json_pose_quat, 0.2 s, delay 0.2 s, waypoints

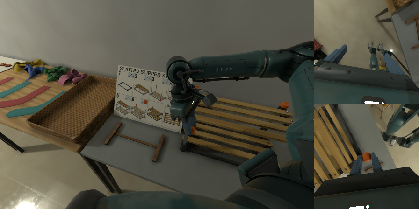R 310 -261 1042, -30 -18 -94, -50 87 -1, 27. L 399 318 1145, 0 0 -100, 0 -100 0, 110. Base. Camera 104 -36 1405, 67 -32 -67, -43 -90 0
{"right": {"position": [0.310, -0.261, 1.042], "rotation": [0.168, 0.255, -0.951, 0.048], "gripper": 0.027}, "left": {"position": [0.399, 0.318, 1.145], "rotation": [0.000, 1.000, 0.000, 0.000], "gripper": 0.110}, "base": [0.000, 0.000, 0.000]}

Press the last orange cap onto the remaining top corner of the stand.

{"right": {"position": [0.341, -0.282, 1.072], "rotation": [0.167, 0.261, -0.949, 0.050], "gripper": 0.016}, "left": {"position": [0.399, 0.318, 1.144], "rotation": [0.000, 1.000, 0.001, -0.001]}}
